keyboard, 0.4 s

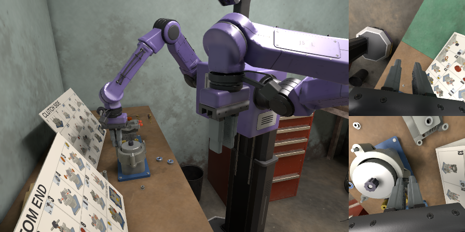R -243 409 806, 0 100 0, -100 0 -3, 11. L 99 216 417, 0 100 0, -82 0 -57, 26. Base. Camera 534, 0 34 94, 100 1 0

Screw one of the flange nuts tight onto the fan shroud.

R> q1 z15
